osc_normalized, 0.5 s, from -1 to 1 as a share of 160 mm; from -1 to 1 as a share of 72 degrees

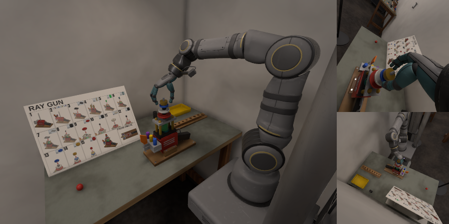R 413 106 262, 1 0 -100, 48 88 1, 45, tips 13 11 104, 20 68 105, 5 68 105. Base. Camera -79 437 507, 73 -52 -45, -59 -80 -3

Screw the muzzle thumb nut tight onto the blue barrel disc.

[0.000, -0.001, 0.005, 0.002, 0.006, 0.000, 0.20, 0.000, 0.042, 0.001, 0.001, -0.046, 0.000, 0.000, -0.045, 0.000, 0.000, 0.000, 0.000]
